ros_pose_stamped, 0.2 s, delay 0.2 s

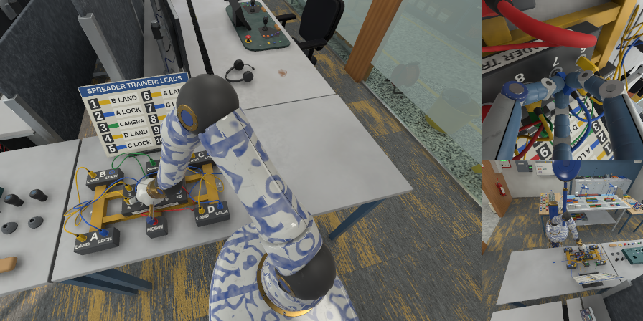R 428 399 877, 34 57 -75, 43 62 66, 5, tips 0 -7 144, 12 6 146, -11 5 146. Base. Camera 10 134 1585, 57 -13 -81, -23 -97 0
pose: {position: {x: 0.4278, y: 0.3987, z: 0.8769}, orientation: {x: 0.270, y: 0.896, z: 0.342, w: 0.084}}
gripper: {position: 0.0054}
thumb: {thumb_x: 0.0000, thumb_y: -0.0065, thumb_z: 0.1441}
index: {index_x: 0.0117, index_y: 0.0059, index_z: 0.1462}
middle: {middle_x: -0.0113, middle_y: 0.0053, middle_z: 0.1462}
base: {forward: 0.0000, left: 0.0000, turn_left: 0.000}

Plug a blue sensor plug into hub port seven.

pose: {position: {x: 0.4278, y: 0.3994, z: 0.8689}, orientation: {x: 0.271, y: 0.897, z: 0.340, w: 0.083}}
gripper: {position: 0.0085}
thumb: {thumb_x: 0.0000, thumb_y: 0.0005, thumb_z: 0.1411}
index: {index_x: -0.0165, index_y: -0.0041, index_z: 0.1261}
middle: {middle_x: 0.0178, middle_y: -0.0036, middle_z: 0.1261}
base: {forward: 0.0000, left: 0.0001, turn_left: 0.000}
